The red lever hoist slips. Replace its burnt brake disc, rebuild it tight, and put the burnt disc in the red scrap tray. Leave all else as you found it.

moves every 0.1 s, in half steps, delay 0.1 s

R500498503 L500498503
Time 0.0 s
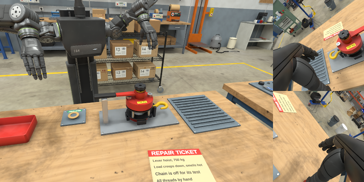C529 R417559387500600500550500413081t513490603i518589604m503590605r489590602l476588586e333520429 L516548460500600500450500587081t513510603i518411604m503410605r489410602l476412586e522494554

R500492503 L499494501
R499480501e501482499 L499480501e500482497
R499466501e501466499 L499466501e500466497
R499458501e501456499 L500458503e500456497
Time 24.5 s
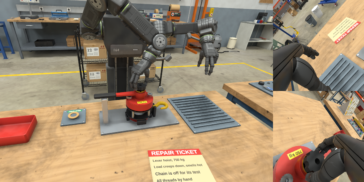C529 R510581408500600500426500432047t513509605i520569605m505569605r492534556l482532550e466494434 L583564426500600500493500600081t513511603i520411604m505410605r491467556l482467550e614528517

R497498500500406500500t501521497i499490499m500489498r500500497
R497498500500388500500t501522496i499489499m500487498l501500498
R497498500500380500500r500500498l501501498e411492476
R497498503500378500500r500500498e390518462
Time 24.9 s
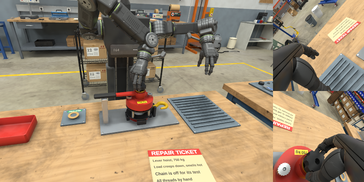C529 R510581408499600500475500403045t513510605i520568605m505567605r492534553l483533547e453494429 L583564426500600500493500600081t513511603i520411604m505410605r491467556l482467550e614528517

R499498501501376499500t500523496m500489497r500500498l500500498e373542453
R497498503501378499500
R497498503501378499500m500488497r500500498l500500498
R497498503500378500500
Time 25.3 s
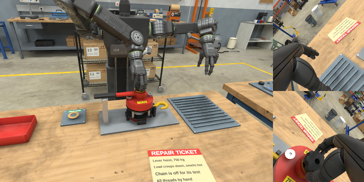C529 R510581408499600500544501410045t513510605i520568605m505567605r492534551l483533545e434499423 L583564425500600500493500600081t513511603i520411604m505410605r491467556l482467550e614528517

R497498503500378500500r499500498
R497500503501384499500e435522497
R496498501500390497500e449536492
R497498500502416496500t501522496r500501499l500501499
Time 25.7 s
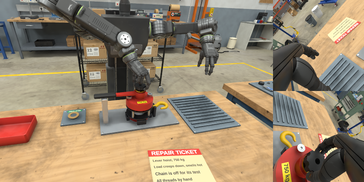C529 R510581409498600500590502457045t512510605i520568605m505568605r491533549l482533544e422503423 L584564426500600500493500600081t513511603i520411604m505410605r491467556l482467550e614528517

R497498500502450496500
hold
hold
hold
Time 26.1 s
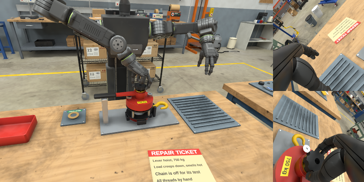C529 R510581408500600500598500478045t513510605i520568605m505568605r492534548l482534543e419506422 L583564426500600500493500600081t513511603i520411604m505410605r491467556l482467550e614528517

R497498503500500500500t500522496i499489499r500501499l500501499
Rt500516498i499492499m500491498l500501500
R497498503500504500500t500505500i500498500m500497500r499500500l500500501
R497498503500510500500t500499500i500501500m500501500r500499501l500499501 L497498503
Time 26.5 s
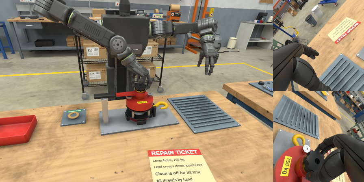C529 R510581408500600500598500478046t513510605i520568605m505568605r492535547l482535543e419506422 L583564426500600500493500600081t513511603i520411604m505410605r491467556l482467550e614528517

R497498503500522500500t500499500i500501500m500501500
R497500503500540500500t500498500i500502500m500502500e513484505
R497500503500570500500t500498500i500502500m500502500e513502496
R497500503500598500500t500494500i500506500m500506500r500500501l501500501
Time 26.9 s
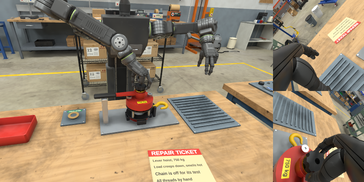C529 R510581409499600500591501459051t513507605i520571605m505571606r492534548l482534544e421504422 L583564426500600500493500600081t513511603i520411604m505410605r491467556l482467550e614528517

R497498500499616499500t500495500r500499502l500500501
R499496499496624498500t500497500r500500505l500499504
R500496500497624500500i499500500m500501500r500500504e598482500
R501498501497624500500i500499500m500499500r500500503e614468512
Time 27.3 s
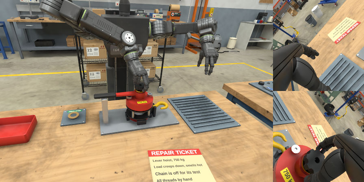C529 R509581408500600501546501411060t513503605i520576605m505576606r492534553l482533547e430505421 L583564426500600500493500600081t513511603i520411604m505410605r491467556l482467550e614528517

R500498503499624501500r500500502e630452530
R498500504499626501500r500500502l501500501e638442550
R497498503499626501500e637446562
R497496503499626501500l500500501
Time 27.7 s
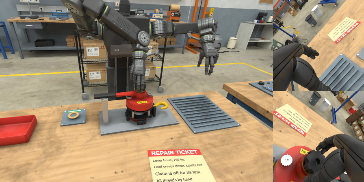C529 R510581408500600501477501403059t513503605i520575605m505575606r492534555l482533548e451496427 L583564426500600500493500600081t513511603i520411604m505410605r491467556l482467550e614528517

R497496503499626501500l500500502e607492546
R497498503499616501500e597496547
R500498503499582501500
hold
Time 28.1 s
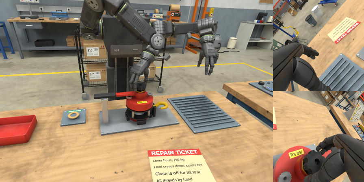C529 R510581408500600499422500437059t513503605i520575605m505575606r492534555l482533550e467494435 L583564426500600500493500600081t513511603i520411604m505410605r491467556l482467550e614528517

hold
hold
hold
Rt500499500
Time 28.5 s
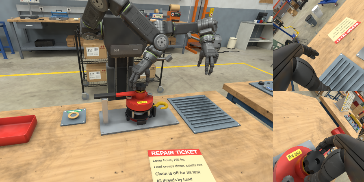C529 R510581408500600499418499442060t513503605i520575605m505575606r492534555l482533550e468495435 L583564426500600500493500600081t513511603i520411604m505410605r491467556l482467550e614528517

R497500503501498499500t500504500i500495500m500495500
R497500503501496499500
R496498501500494500500i500495500m500495500
R496498501500492500500t500504500i500495500m500495500
R497498500500492500500i500495500m500495500
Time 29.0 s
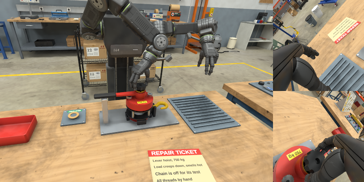C529 R510581408500600500420500440051t513506605i520570605m505570606r492534555l482533550e468494435 L583564426500600500493500600081t513511603i520411604m505410605r491467556l482467550e614528517

R499498501500490500500t500504500i500495500m500498500
R499498501500480500500t500504500i500498500m500498499e488504490
R498500504500464500500t500513499i499495499m500494498r500500498l500500498e473508479
R497500503500434500500t501520497i499490499m500490497e445514463
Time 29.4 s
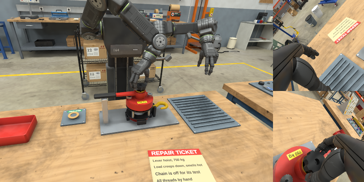C529 R510581408500600500425500434048t513508605i520569606m505569606r492534555l482533550e466494434 L583564426500600500493500600081t513511603i520411604m505410605r491467556l482467550e614528517

R499498501500406500500t501520497i499489499m500489498r500500497l501500498
R499498501500388500500t500521496i499487498m500487497l501500498
R497498503500380500500r500500498e411492476
R497498503501378499500t500522496r500500498l500500498e390518462
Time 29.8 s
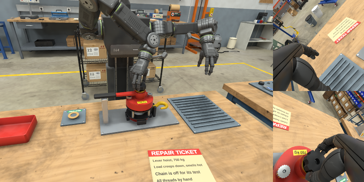C529 R510581408499600500467500406046t513509605i520567605m504567605r492534552l483533548e453494429 L583564426500600500493500600081t513511603i520411604m505410605r491467556l482467550e614528517

R497498503501378499500m501489498r500500498l500500498e373542453
R497498503501378499500
R497498503500378500500r500500498l500501498
R497498503500378500500
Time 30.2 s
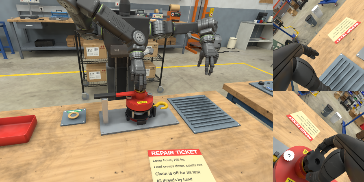C529 R510581408499600500536501407046t513509604i520567605m505567605r492533550l482533545e434499423 L583564426500600500493500600081t513511603i520411604m505410605r491467556l482467550e614528517

R496498504501380499500
R496498504501384499500m500488497r500501499l500501499e434524498
R496498501503392497500e447536492
R496498501502416496500
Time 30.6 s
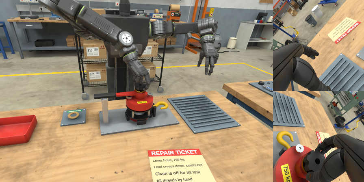C529 R510581409498600500590502457045t512510604i520568605m505568605r492534548l482535544e422503423 L584565426500600500493500600081t513511603i520411604m505410605r491467556l482467550e614529517

R497498500502450496500t503521497m500487497r499501499l500501499
hold
hold
R497498503
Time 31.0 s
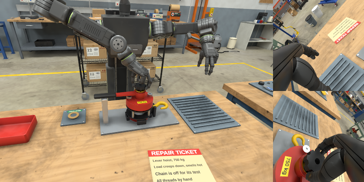C529 R510581408500600500598500478046t513510605i520568605m505568605r491535547l482536543e419507422 L583564426500600500493500600081t513511603i520411604m505410605r491467556l482467550e614528517

Rt501521496r500501499
R497498503500502500500t500515498i499491499m500491498
R497498503500504500500t500504500i500498500m500497500r500501500
R497498503500510500500t500499500i500501500m500501500r500499501
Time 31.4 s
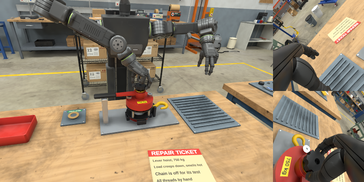C529 R510581408500600500598500478046t513509604i520568605m505568605r491536547l482536543e419506422 L583564426500600500493500600081t513511603i520411604m505410605r491467556l482467550e614528517

R494498503500522500500t500499500i500502500m500501500
R494500503500540500500t501498500i500502500m500502500e513484505
R496500504499570501500t501498500i500502500m500502500e514500498
R497500503500596500500t500494500i500505500m500506500r500500501l500500501
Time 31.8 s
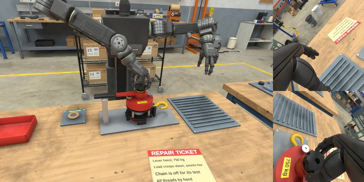C529 R509581409500600500593501464051t513507605i521571605m505571606r491535548l482536543e421504422 L583564426500600500493500600081t513511603i520411604m505410605r491467556l482467550e614528517

R500498500499616499500t499496500i499506500m500505499r500498502l500499502
R500496497497622497500r500499505l501498505
R501496501497624500500i500501500m500501500l500499503e598480500
R500498503497624500500i500499500m500499500r500500503l501499504e614466512
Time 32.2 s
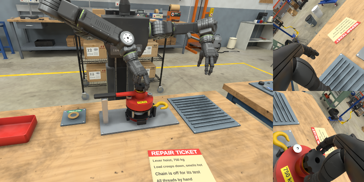C529 R509581408500600501554501416061t513503605i520577605m505576605r492533551l482534546e430505421 L583564426500600500493500600081t513511603i520411604m505410605r491467556l482467550e614529517

R498498504499624501500t500501500r500500502l500499503e630450530
R497500503499624501500i500499500r500500502e640436553
R497498503499626501500e637444562
R497496500499626501500r500500501
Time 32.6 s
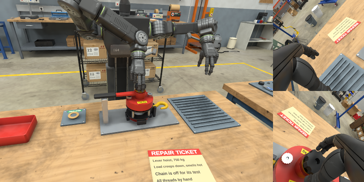C529 R510581408500600501477501403059t513504605i520575605m505575605r492533554l482533550e451496427 L583564426500600500493500600081t513511603i520411604m505410605r491467556l482467550e614528517

R499496501499626501500r500500501e606496542
R497498503499616501500e596498546
R498498504500582500500
Re541496525
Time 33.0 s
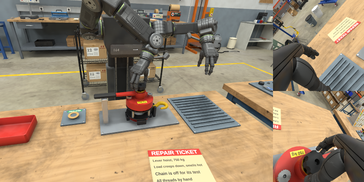C529 R509581408500600500426500433059t513504605i520575605m505575605r492533555l482533550e466494434 L583564426500600500493500600081t513511603i520411604m505410605r491467556l482467550e614528517

hold
hold
hold
Ri500499500
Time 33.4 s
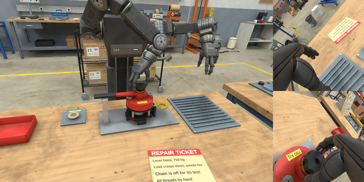C529 R510581408500600500419500442059t513504605i520575605m505575605r492533555l482533550e468494436 L583564426500600500493500600081t513511603i520411604m505410605r491467556l482467550e614528517

R499500501500498500500t500505500i500494500m500495500
R499500501500496500500
R497500503500494500500i500495500m500495500
R496500501500492500500t500504500i500495500m500495500e495506494
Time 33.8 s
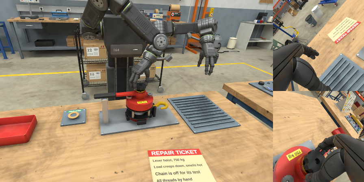C529 R510581408500600500420500440050t513508605i520570605m505570605r492533555l482533550e468494436 L583564426500600500493500600081t513511603i520411604m505410605r491467556l482467550e614528517

R497500500500492500500t500504500i500495500m500495500e493506493
R499500501500490500500t499500500i500499500m501500500e492508491
R499500501500480500500t500508500i499497500m500498500e486504488
R497500503500462500500t501517498i499493499m500494498r500500498l501500498e473506482
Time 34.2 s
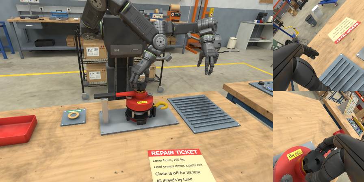C529 R510581408500600500424500436048t513508605i520569605m505569605r492533555l482533550e467494434 L583564426500600500493500600081t513511603i520411604m505410605r491467556l482467550e614528517

R497498503500434500500t501522497i499489499m500490498e449506471
R499498501500408500500r500500497
R497498500500390500500t500522496i499488499m500489498l501500498
R497498503500380500500r500500498e411494476
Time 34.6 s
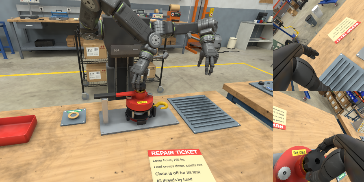C529 R510581408499600500459500409045t513510605i520568605m505568605r492533552l483533548e457494430 L583564426500600500493500600081t513511603i520411604m505410605r491467556l482467550e614528517

R497498503500378500500r500500498l500500498e391514464
R497498503501378499500r500500498l500500498
R496498501501380499500
R497498503501380499500r500500498l500500498
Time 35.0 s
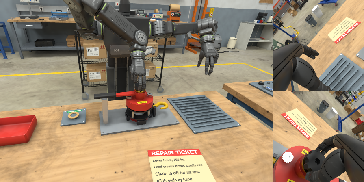C529 R510581408499600500527500404045t513510605i520568605m505568605r492533550l482533545e439496425 L583564426500600500493500600081t513511603i520411604m505410605r491467556l482467550e614528517

R497498503500378500500
R497498503501378499500e410534487
R496500501501384499500e421548485
R496498501501390499500r500501499l500501499e434558481
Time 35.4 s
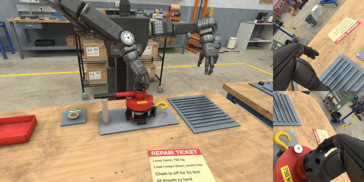C529 R510581409498600500587502450045t513510605i520568605m505568605r492533549l482533544e425500423 L583564426500600500493500600081t513511603i520411604m505410605r491467556l482467550e614528517

R497498500500418497500
R497498500500452497500
hold
R499498501501494499500
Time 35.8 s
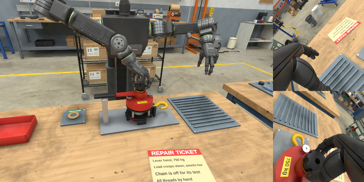C529 R510581408500600499597500477045t513510605i520568605m505568605r492534548l482534543e419507422 L583564426500600500493500600081t513511603i520411604m505410605r491467556l482467550e614529517

Rt499521496r500501499l500501500
hold
hold
R496498501500504500500t500514498i500492499m500493499
R496498501500508500500t500503500i500498500m500498500
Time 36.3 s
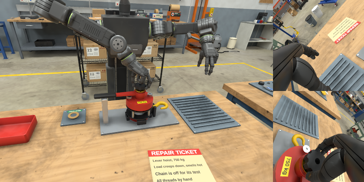C529 R510581408500600500597500477045t513510605i520568606m505568605r492535547l482535543e419507421 L583564426500600500493500600081t513511603i520411604m505410605r491467556l482467550e614529517

R496498501500520500500t500499500i500501500m500501500
R497500503500538500500t500499500i499501500m500501500
R497500503501568501500t500498500i499502500m500502500e517496498
R497500503500594500500t500498500i499502500m500502500
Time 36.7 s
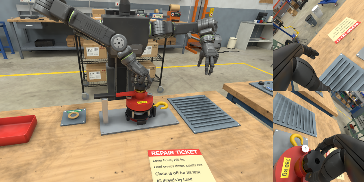C529 R510581408500600500593500464049t513508605i520570606m505570605r492535547l482535543e421504422 L583564426500600500493500600081t513511603i520411604m505410605r491467556l482467550e614528517

R499498501499614499500t500494500i500506500m500505500r500500501l500499502
R500496500496622498500t500495500i500506500m500505500r500499503
R501496501497624500500t500497500i500503500m500503500r500499506l501498503e596482499
R500498503497624500500l501499504e614468512
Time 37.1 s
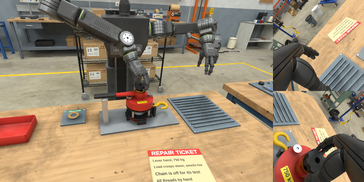C529 R509581408500600501547501412060t513503605i520577606m505576606r492534550l482534545e430505421 L583564426500600500493500600081t513511603i520411604m505410605r491467556l482467550e614528517

R500500503499624501500i500498500l500500503e627450530
R497500503499624501500r500500502l500500503e639438552
R497498503499624501500r500500502e637442562
R496496501499624501500
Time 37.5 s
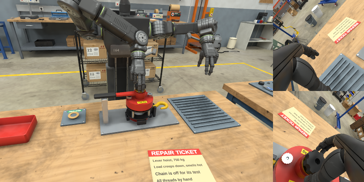C529 R510581408500600501487501401060t513503605i520575606m505576606r492534554l482533549e451496427 L583564426500600500493500600081t513511603i520411604m505410605r491467556l482467550e614528517

R497496503499624501500l500500501e606494542
R497498503500616503500e598498546
R498498504500584500500
R501498504500546500500e545496526
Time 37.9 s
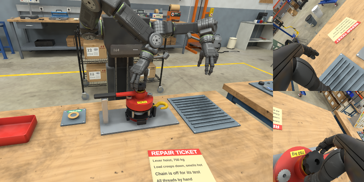C529 R509581408500600500423500436060t513503605i520575606m505576606r492534555l482533550e466494434 L583564426500600500493500600081t513511603i520411604m505410605r491467556l482467550e614528517

hold
hold
hold
hold
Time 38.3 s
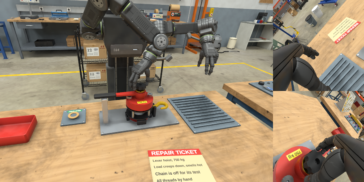C529 R510581408500600500419500441060t513503605i520575606m505576606r492534555l482533550e468494436 L583564426500600500493500600081t513511603i520411604m505410605r491467556l482467550e614528517

R497500503500498500500t500504500i500496500m500495500
R497500503500496500500
R497498503500494500500t500504500i500496500m500495500
R497498500500492500500t500504500i500496500m501495500e493506493
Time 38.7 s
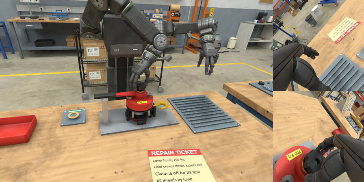C529 R510581409500600500420500440052t513507605i520571606m505571606r492534555l482533550e468494436 L583564426500600500493500600081t513511603i520411604m505410605r491467556l482467550e614528517

R497498500500492500500t500504500i500496500m501495500e492506491
R497500500500490500500t500504500i500496500m500495500e491508490
R497500503500480500500t500503500i500499500m500498500e485504489
R497500503500464500500t500512499i500496499m500495498r500500499l500500499e473506482
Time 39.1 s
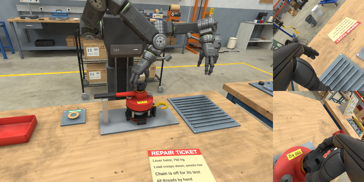C529 R509581408499600500425500433048t513508605i520569606m505568606r492534555l482533550e466494434 L583564426500600500493500600081t513511603i520411604m505410605r491467556l482467550e614528517

R497500503500434500500t501520497i500492499m500491497r500500497l501500498e449506471
R499498501500408500500t500522497i499490499m500490498
R499498501501388499500t500522496i499488499m500488498l501500498
R499498501501382499500t500522496r500500498l500500498e411494476
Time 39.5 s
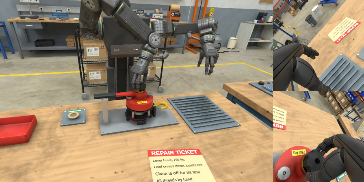C529 R510581408499600500460500408046t513509605i520568605m505568605r492534552l483533548e457494430 L583564426500600500493500600081t513511603i520411604m505410605r491467556l482467550e614528517

R497498503501380499500r500500498e391516464
R497498503500380500500r500500498l500500498
R497498503499378499500
R497498503500378497500m500488497r500500498l500501498
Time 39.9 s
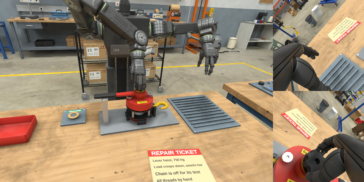C529 R510581408499600500527500404046t513509605i520568605m505567605r492533550l482533546e440496425 L583564426500600500493500600081t513511603i520411604m505410605r491467556l482467550e614528517

R497498503501378499500
R497498503501380499500e410536487
R497500503501384499500r499501499l500501499e423548484
R496500501501390499500e437558481
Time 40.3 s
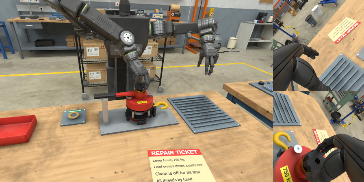C529 R510581408498600500582501443045t513510604i520568605m505568605r492534549l482534544e424500423 L584564426500600500493500600081t513511603i520411604m505410605r491467556l482467550e614528517

R496498501500418497500
R497498500500452497500
Rr500501499l500500499
hold
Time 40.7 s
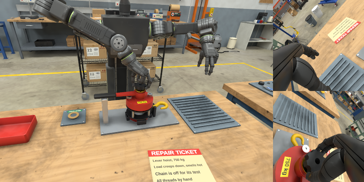C529 R510581408500600499597500477045t513510604i520568605m505568605r491535548l482535544e419506422 L583564426500600500493500600081t513511603i520411604m505410605r491467556l482467550e614529517

hold
hold
R497498503500504500500t500514498i499492499m500492498r500501500
R497498503500508500500t500503500i500498500m500498500r500501500
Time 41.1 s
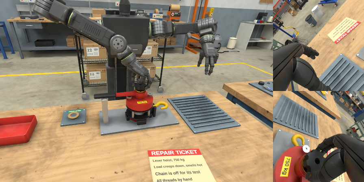C529 R510581408500600500597500476046t513510604i520568605m505568605r492536547l482535543e419507422 L583564426500600500493500600081t513511603i520411604m505410605r491467556l482467550e614529517

R497498503500520500500t500499500i500501500m500501500r500499500
R497500503500536500500t500499500i500502500m500501500r500499500
R496500504501566501500t501499500i500502500m500502500
R497500503500594500500t501498500i500502500m500502500
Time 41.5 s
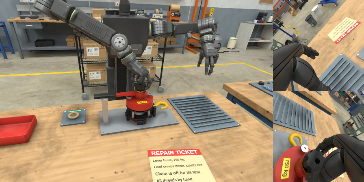C529 R510581409499600500591501459050t513508604i520571605m505571606r492535547l482535543e421503423 L583564426500600500493500600081t513511603i520411604m505410605r491467556l482467550e614529517

R499498501499614499500t500494500i500506500m500506500r500500502l500500501
R500496500497622497500t500495500i499506500r500499505l500499503
R500496500497624500500t499497500i500503500m500503500l501498504
R499498501497624500500i500499500l501499504e610476511
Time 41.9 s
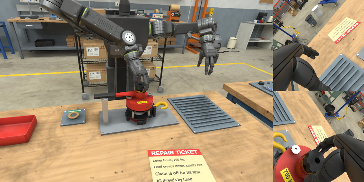C529 R509581408500600501547501412061t513503605i520577606m505576606r492534551l482534545e430503422 L583564426500600500493500600081t513511603i520411604m505410605r491467556l482467550e614528517

R498500504499624501500m500499500r500500502l500500503e623462526
R498498504499622501500r500500502l500500502e632450544
R497498503499624501500e635450559
R497498503499624501500r500500502l500500501
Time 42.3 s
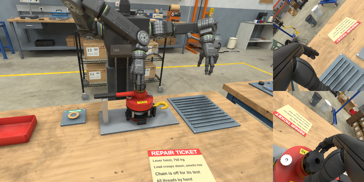C529 R510581408500600501479501402060t513503605i520575606m505575606r492534554l482533548e451496427 L583564426500600500493500600081t513511603i520411604m505410605r491467556l482467550e614528517

R497498503499624501500l500500501e606494542
R498498504500616500500e596500543
R500498503500584500500r500500501
R500498503500546500500l501500501e544498525
